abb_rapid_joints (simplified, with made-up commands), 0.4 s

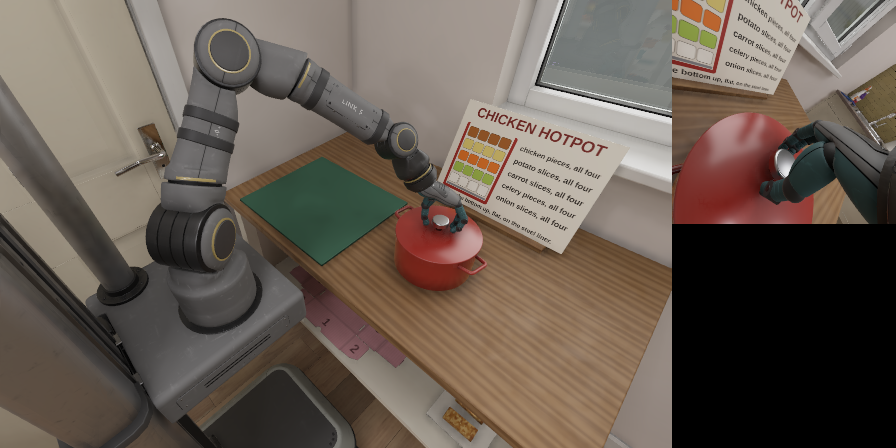R joints -33 35 -55 111 -2 22 53, 493 -174 123, 0 0 -100, 47 -88 0, 43, tips 13 12 105, 18 67 105, 4 69 105. Torso joints 571. Base. Camera -33 -431 625, 49 56 -67, 72 -69 -4
MoveAbsJ [-32.8,35.2,-54.5,110.5,-1.5,22.5,53.4], v10, fine, tool0;
g_MoveTo 43.1;
Set_thumb [12.8,12.3,104.7];
Set_index [17.6,67.1,105.3];
Set_middle [3.8,69.0,105.3];
Set_torso [571.3];
Set_base [0.0,0.0,0.0];

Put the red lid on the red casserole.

MoveAbsJ [-45.1,23.6,-66.6,110.9,-9.2,33.1,54.0], v200, fine, tool0;
g_MoveTo 47.3;
Set_thumb [13.0,9.3,104.6];
Set_index [17.6,68.8,105.3];
Set_middle [3.8,69.4,105.3];
